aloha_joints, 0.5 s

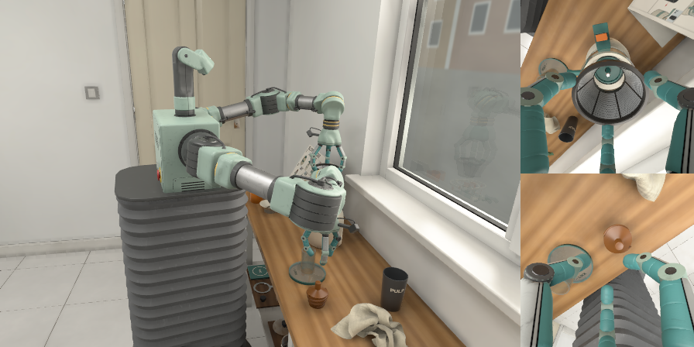R joints 83 68 -96 128 -130 99 21, 367 -322 160, 0 0 -100, -99 -17 0, 47, tips 0 -32 147, 27 15 146, -27 15 146. L joints 103 7 -94 70 -114 113 85, 556 -2 325, -1 0 -100, 50 86 0, 90, tips 0 57 147, 44 -24 147, -45 -25 147. Torso joints 379. Base. Camera -133 -1144 740, 32 89 -32, 94 -34 2
[1.804, 0.124, -1.642, 1.215, -1.986, 1.973, 1.483, 0.63, 0.000, 0.057, 0.147, 0.044, -0.024, 0.147, -0.045, -0.025, 0.147, 1.453, 1.192, -1.668, 2.236, -2.265, 1.723, 0.362, 0.33, 0.000, -0.032, 0.147, 0.027, 0.015, 0.146, -0.027, 0.015, 0.146, 0.379, 0.000, 0.000, 0.000]

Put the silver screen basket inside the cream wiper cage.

[1.750, 0.083, -1.649, 1.173, -2.007, 1.923, 1.506, 0.53, 0.000, 0.045, 0.147, 0.025, -0.015, 0.144, -0.026, -0.015, 0.143, 1.317, 1.242, -1.708, 2.207, -2.343, 1.578, 0.375, 0.34, 0.000, -0.033, 0.147, 0.028, 0.016, 0.147, -0.028, 0.016, 0.146, 0.379, 0.000, 0.000, 0.000]
